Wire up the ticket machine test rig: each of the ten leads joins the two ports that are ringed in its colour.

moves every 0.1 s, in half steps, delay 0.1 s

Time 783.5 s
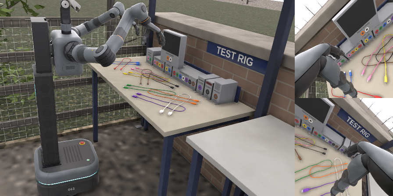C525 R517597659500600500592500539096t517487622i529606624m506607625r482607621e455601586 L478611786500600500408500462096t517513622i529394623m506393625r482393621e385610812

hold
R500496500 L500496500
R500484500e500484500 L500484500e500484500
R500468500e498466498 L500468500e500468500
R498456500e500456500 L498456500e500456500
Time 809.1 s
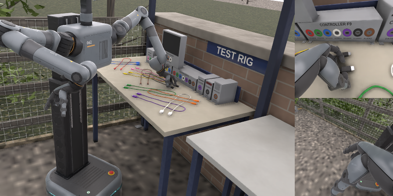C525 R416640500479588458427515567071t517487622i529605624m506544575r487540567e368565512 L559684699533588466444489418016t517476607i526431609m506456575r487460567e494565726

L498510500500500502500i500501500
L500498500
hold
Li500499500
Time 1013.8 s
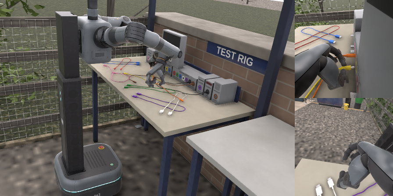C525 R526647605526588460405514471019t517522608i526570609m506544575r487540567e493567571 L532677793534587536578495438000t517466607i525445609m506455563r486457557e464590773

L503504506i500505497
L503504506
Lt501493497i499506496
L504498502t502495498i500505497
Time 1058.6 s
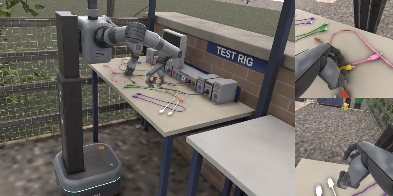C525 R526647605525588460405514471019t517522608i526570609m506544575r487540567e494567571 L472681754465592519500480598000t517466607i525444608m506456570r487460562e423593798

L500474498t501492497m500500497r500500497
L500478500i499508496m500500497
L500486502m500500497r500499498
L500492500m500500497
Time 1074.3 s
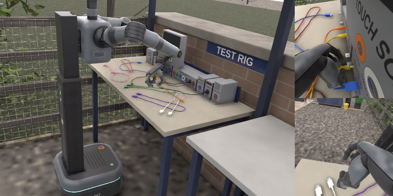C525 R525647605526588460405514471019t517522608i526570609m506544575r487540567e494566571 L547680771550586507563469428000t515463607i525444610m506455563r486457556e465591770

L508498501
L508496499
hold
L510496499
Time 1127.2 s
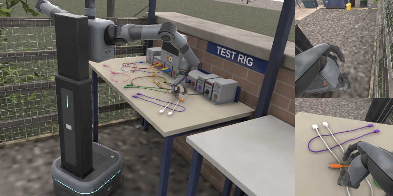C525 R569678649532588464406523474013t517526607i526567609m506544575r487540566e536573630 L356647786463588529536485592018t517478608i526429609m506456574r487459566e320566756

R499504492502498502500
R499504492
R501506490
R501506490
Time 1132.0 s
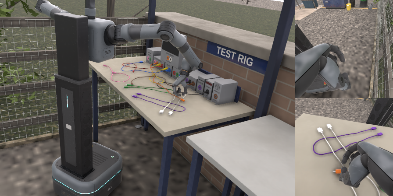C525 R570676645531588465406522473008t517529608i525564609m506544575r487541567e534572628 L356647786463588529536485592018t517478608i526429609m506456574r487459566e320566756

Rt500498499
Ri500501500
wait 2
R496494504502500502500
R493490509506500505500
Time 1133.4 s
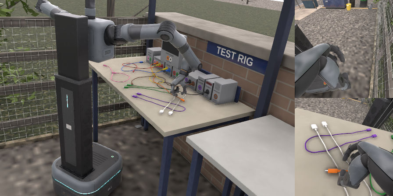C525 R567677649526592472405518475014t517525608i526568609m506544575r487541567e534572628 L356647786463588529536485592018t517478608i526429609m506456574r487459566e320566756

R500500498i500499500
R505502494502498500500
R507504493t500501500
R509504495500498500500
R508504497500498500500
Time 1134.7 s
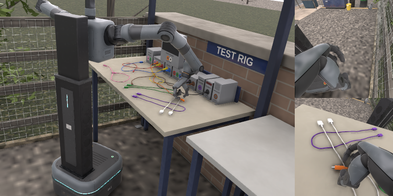C525 R571681646527593474406519470013t517526608i526567609m506544575r487541567e535573629 L356647786463588529536485592018t517478608i526429609m506456574r487459566e320566756

R500510498
R500508498
R500508498
R500508500
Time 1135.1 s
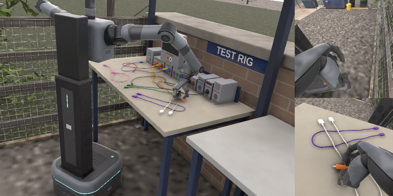C525 R571683646527593474406519470013t517526608i526567609m506544575r487541567e536574630 L356647786463588529536485592018t517478608i526429609m506456574r487459566e320566756

R500508500
R500508500
R500498500
R502498502
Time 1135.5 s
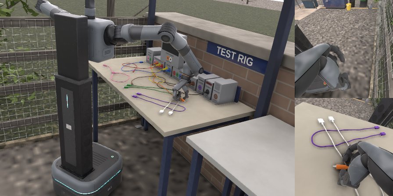C525 R571684646527593474407519470012t517526608i526566608m506544575r487541567e536575630 L356647786463588529536485592018t517478608i526429609m506456574r487459566e320566756

Ri500501501
hold
hold
hold
Rt500504500i500496500
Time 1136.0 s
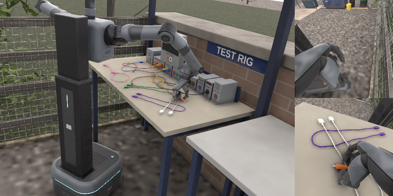C525 R571684646527593474407519470012t517527608i526566609m506544575r487541567e536575630 L356647786463588529536485592018t517478608i526429609m506456574r487459566e320566756

R500504500t500505500i500495500
R502506500
R502506500i500495500
R502508500t500496500
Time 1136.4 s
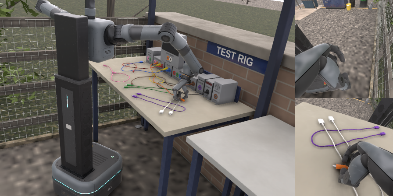C525 R571684646527593474406519470005t517531608i525561608m506544575r487541567e536575631 L356647786463588529536485592018t517478608i526429609m506456574r487459566e320566756

R502508500t500496500i500496501
Ri500496501
Ri500497501
Ri500497501
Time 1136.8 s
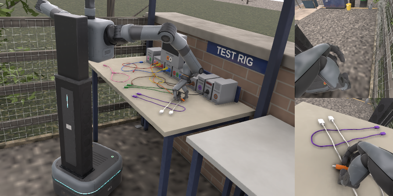C525 R571685646527593474406519470007t517527608i525556608m506544575r487541567e536575631 L356647786463588529536485592018t517478608i526429609m506456574r487459566e320566756

Ri500497501
R502494500i500497501
R502484500t500501500i500501501
R502478500t500505499i500499499m500500499r500500499
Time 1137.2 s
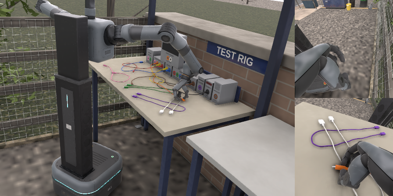C525 R571683646527593474407519470005t517527608i524553609m506544575r487541567e536574630 L356647786463588529536485592018t517478608i526429609m506456574r487459566e320566756

R500474500t501508497i500496497m500500497r500500497
R500474500t500502500i500498501m500500501r500499500
R500478500t500504501i500498502m500500501r500500501
R500484500t499504502
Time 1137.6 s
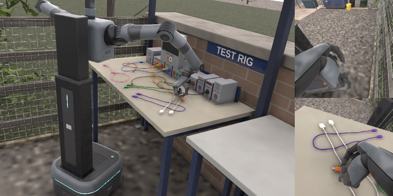C525 R571678646527593475407519470000t518532607i524551609m506544575r487540566e534572628 L356647786463588529536485592018t517478608i526429609m506456574r487459566e320566756

R500490500t500505500i500499500
R500494500t500505500
Rt500505500
Rt500505500
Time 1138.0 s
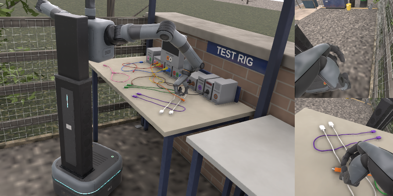C525 R571676646527593474407519470000t517538608i524551609m506544575r487541567e534571627 L356647786463588529536485592018t517478608i526429609m506456574r487459566e320566756

Rt500501499i500499499
Rt501501498i500497498r500500499
Rt500497499i500502499
Rt500491501i501511500
Rt500487502i502516501r500500501
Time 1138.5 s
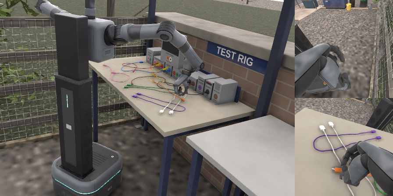C525 R571676646527593474407519470000t517536607i525554608m506544575r487541566e534571627 L356647786463588529536485592018t517478608i526429609m506456574r487459566e320566756

Rt500489502i501513501
Rt500493500i501507500
Rt500498499
hold
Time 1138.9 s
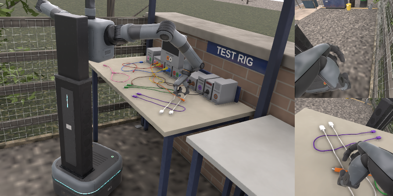C525 R571676646527593474407519470014t517525608i526567609m506544575r487541567e534571627 L356647786463588529536485592018t517478608i526429609m506456574r487459566e320566756

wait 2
R505502494500502500500
R511504487502506500500
R516512482502508502500
R516518480502508502500
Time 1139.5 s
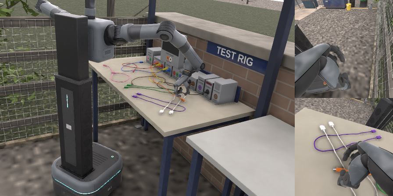C525 R573677644526593474406519473014t517525608i526567609m506544575r487541567e534572628 L356647786463588529536485592018t517478608i526429609m506456574r487459566e320566756

R516520482502506502500
R514520483502506502500
R509518489
R505512492500502500500
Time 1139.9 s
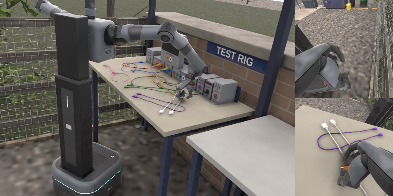C525 R576681641523594474404517478014t517525608i526567609m506544575r487541567e536575629 L356647786463588529536485592018t517478608i526429609m506456574r487459566e320566756

R502506496
hold
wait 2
R498500500
R498504500502502498500
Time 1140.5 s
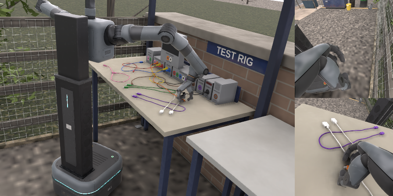C525 R577683639523594474404517478014t517525608i526567609m506544575r487541567e536576630 L356647786463588529536485592018t517478608i526429609m506456574r487459566e320566756

R498506500
R500506500
R500506500
R500506500
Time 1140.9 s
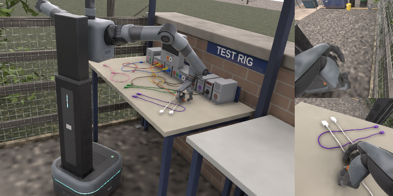C525 R576684639523594474404518479014t517525608i526567609m506544575r487541567e536576630 L356647786463588529536485592018t517478608i526429609m506456574r487459566e320566756

R500508500
R500500500
hold
Ri500500501
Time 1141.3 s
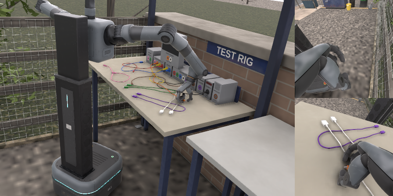C525 R576684639523594474404518479014t517525608i526567609m506544575r487541567e536576630 L356647786463588529536485592018t517478608i526429609m506456574r487459566e320566756

hold
hold
hold
R500500502500498500500
R497500506
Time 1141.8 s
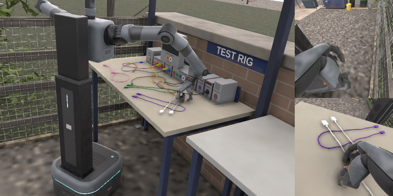C525 R576684639523594474404518479014t517525608i526567609m506544575r487541567e536576630 L356647786463588529536485592018t517478608i526429609m506456574r487459566e320566756

R495500511
R492500515
R488500519
R486500521
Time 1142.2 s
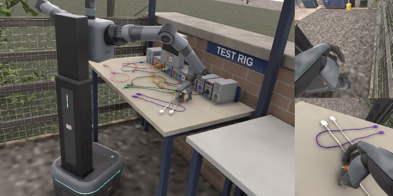C525 R575684642523594475404518478014t517525608i526567609m506544575r487541567e536576630 L356647786463588529536485592018t517478608i526429609m506456574r487459566e320566756

R486500521
R485500523
R485500523
R486500521
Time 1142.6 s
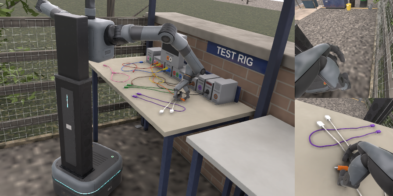C525 R571684647523594475404518479014t517525608i526567609m506544575r487541567e537576631 L356647786463588529536485592018t517478608i526429609m506456574r487459566e320566756

R486500519
R490500517
R493500513i500501500
R495498508498500500500i500501499
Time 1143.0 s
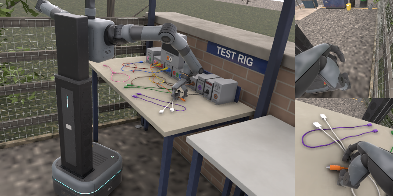C525 R569684651523594475404518479014t517525608i526567609m506544575r487541567e537576631 L356647786463588529536485592018t517478608i526429609m506456574r487459566e320566756

R498490504492500497500
R500480502489500495500
R500478500489502493500i500499501
R502482498491502493500
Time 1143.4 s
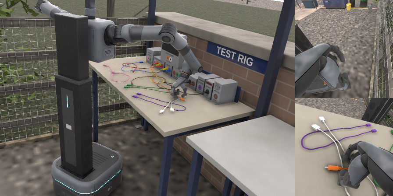C525 R569681652526591469405520478014t517525608i526568608m506544575r487541567e537575631 L356647786463588529536485592018t517478608i526429609m506456574r487459566e320566756

R502486498492500495500i500499500
R502490500494500495500
R502492500496500498500
R502494500496500500500
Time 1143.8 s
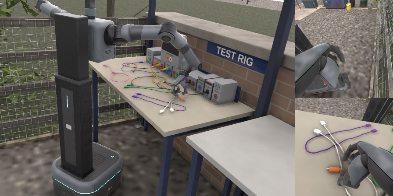C525 R569678651530589464405522477014t517525608i526567609m506544575r487541567e536574631 L356647786463588529536485592018t517478608i526429609m506456574r487459566e320566756

R500498500
hold
hold
R500500498t500501500
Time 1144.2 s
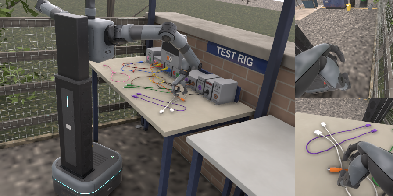C525 R569678651530588463405522477014t517525608i526567609m506544575r487541567e537574632 L356647786463588529536485592018t517478608i526429609m506456574r487459566e320566756

R505502494
R507504493502500500500
R507504493504498500500
R507504491504498502500
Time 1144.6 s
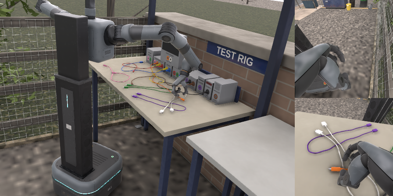C525 R570679650530589465405522477013t517526608i526567609m506544575r487541567e536574631 L356647786463588529536485592018t517478608i526429609m506456574r487459566e320566756

R505506492
R505508494502498502500
R505506494504498500500
R505506494504500500500
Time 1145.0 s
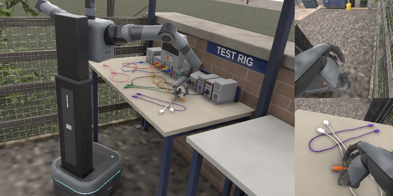C525 R571680649529590466405521476013t517526608i526567609m506544575r487541567e537575631 L356647786463588529536485592018t517478608i526429609m506456574r487459566e320566756

R503508494
R503508494
R502508496
R502510498
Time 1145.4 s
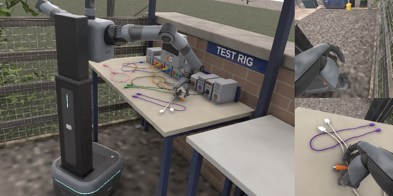C525 R572682647528590467405521476013t517526608i526567609m506544575r487541567e537575631 L356647786463588529536485592018t517478608i526429609m506456574r487459566e320566756

R502510498
R500508498
R500508500
R500508500
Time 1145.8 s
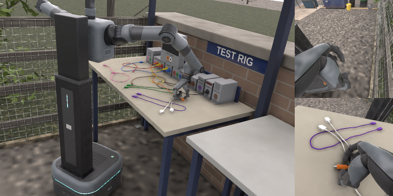C525 R572684647528590467405521476013t517526608i526567609m506544575r487541567e537576632 L356647786463588529536485592018t517478608i526429609m506456574r487459566e320566756

R500508500
R500500500
Ri500500501
hold
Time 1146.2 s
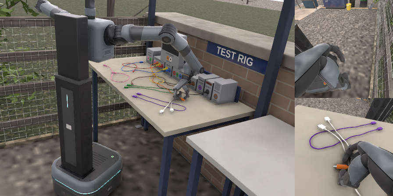C525 R572684647528590467405521476013t517526608i526567609m506544575r487541567e537577633 L356647786463588529536485592018t517478608i526429609m506456574r487459566e320566756

hold
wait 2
R500502500502500500500t500501500i500498500
R500504500t500505500i500495500
R502506500
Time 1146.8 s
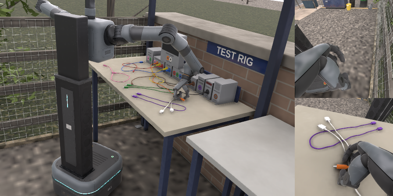C525 R572684647528591468405521477012t517527608i526566609m506544575r487541567e537577632 L356647786463588529536485592018t517478608i526429609m506456574r487459566e320566756

R502508500i500495500
R502510500i500495500
R504510500t500501500i500495500
Rt500497500i500495500
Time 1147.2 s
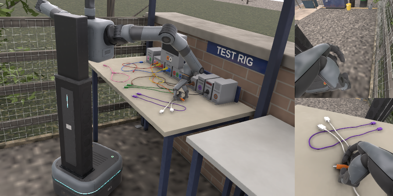C525 R572684647527591468405520477005t517531608i525561609m506544575r487541567e538577633 L356647786463588529536485592018t517478608i526429609m506456574r487459566e320566756

Ri500495500
Ri500495500
Ri500495500
R506498501i500495500
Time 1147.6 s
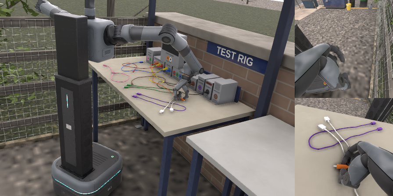C525 R572685647527591468405520477006t517528608i525557609m506544575r487541567e538577633 L356647786463588529536485592018t517478608i526429609m506456574r487459566e320566756

R506486499i500495500
R504480498i500495499
R500476500i500495499
R498474502t500501499i500498499
